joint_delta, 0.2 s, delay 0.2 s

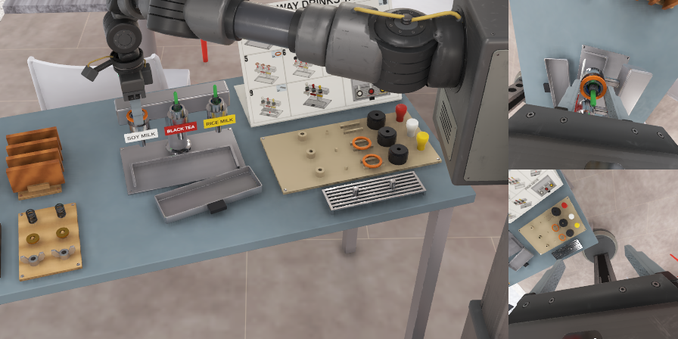R joints 145 -6 -133 103 -30 43 -158, 457 -7 447, 0 0 -100, 0 -100 0, 110. L joints 99 71 -130 52 -66 21 -1, 397 756 190, 0 0 -100, 97 26 0, 46. Torso joints 868. Base. Camera -840 465 1131, 74 2 -67, 0 -100 -3

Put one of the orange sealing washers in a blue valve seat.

L445499560482499488487494 B500500500
